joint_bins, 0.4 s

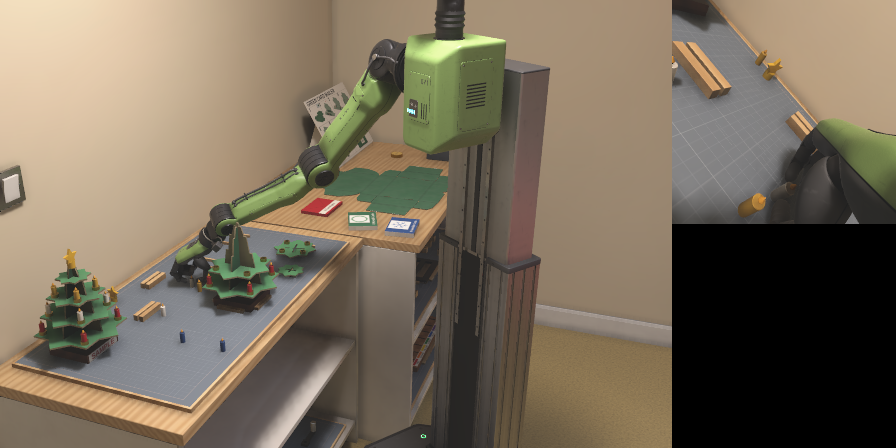R joints 20 26 44 -37 33, 515 -486 21, -6 -8 -99, 79 -61 0, 12, tips 18 28 106, 17 66 108, 7 44 74, -10 40 66. Torso joints 880. Base. Camera 1145 1281 949, -49 -79 -38, -85 53 -1

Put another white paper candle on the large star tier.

128 128 128 128 128 13 128 132 128 129 122 128 128 128 128 128 128 128 128 128 128 128
